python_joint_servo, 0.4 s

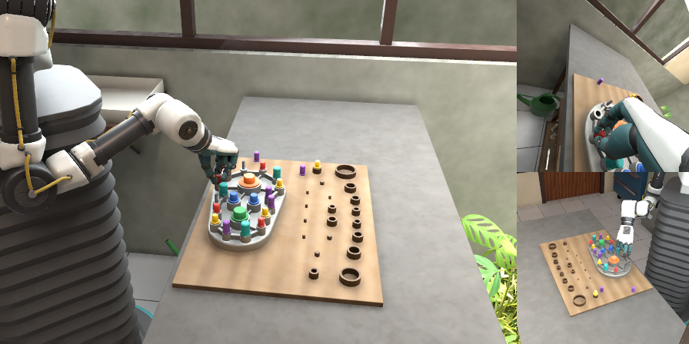R joints -16 6 127 16 -71 -14, 356 -214 69, 6 2 -100, 95 30 7, 2, tips 14 37 124, 23 53 125, 6 56 124, -10 43 56, -22 42 51. Torso joints 419. Base. Camera -124 -1140 687, 47 73 -50, 84 -54 0
arm.servo_j([-0.271, 0.112, 2.210, 0.274, -1.238, -0.238])
arm.gripper.move(0.002)
arm.move_thumb(0.014, 0.037, 0.124)
arm.move_index(0.023, 0.053, 0.125)
arm.move_middle(0.006, 0.056, 0.124)
arm.move_ring(-0.010, 0.043, 0.056)
arm.move_little(-0.022, 0.042, 0.051)
torso.move(0.419)
base.move(0.000, 0.000, 0.000)

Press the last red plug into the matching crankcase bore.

arm.servo_j([-0.267, 0.114, 2.226, 0.274, -1.272, -0.229])
arm.gripper.move(0.000)
arm.move_thumb(0.017, 0.055, 0.118)
arm.move_index(0.021, 0.046, 0.122)
arm.move_middle(0.005, 0.050, 0.121)
arm.move_little(-0.022, 0.042, 0.050)
base.move(0.000, 0.000, 0.001)
